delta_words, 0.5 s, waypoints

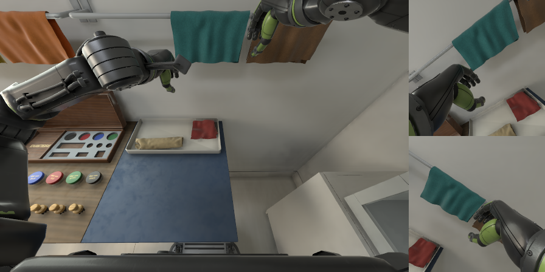R 130 109 421, -15 86 49, -5 -50 86, 37, tips 15 21 125, 21 72 125, 4 73 126, -12 74 122, -27 76 110. L -98 210 410, 12 88 47, -6 47 -88, 37, tips 15 -21 124, 21 -73 125, 4 -73 125, -12 -73 122, -28 -75 109. Base. Head 0 49. Camera 1390, 0 75 66, 100 0 0

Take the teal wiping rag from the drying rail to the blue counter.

R left 11 up 77 away 25 tipnear 4 open 1t500500499i500500500m500500500r500500500l500500500 L right 15 up 170 away 36 tipnear 1t500499500i500500500m500500500r500500500l500501500 B500500500
